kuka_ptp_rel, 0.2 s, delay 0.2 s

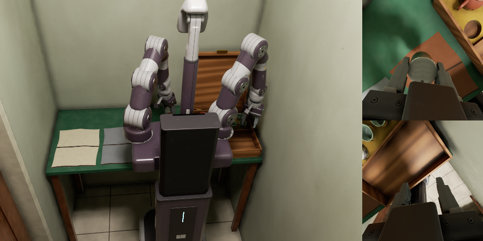R joints 58 16 0 148 0 17 -28, 181 -382 211, -1 1 -100, -50 -87 -1, 51. L joints -25 30 16 119 -96 -6 72, 387 9 142, 17 -20 -97, -77 -64 0, 50. Torso joints 737. Base. Camera -1055 196 1350, 74 -13 -66, -13 -99 6

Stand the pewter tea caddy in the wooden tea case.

L: PTP_REL {A1 -4.98, A2 5.40, A3 -7.89, A4 1.45, A5 -7.87, A6 -0.72, A7 6.06}
L: GRIP(47.3)
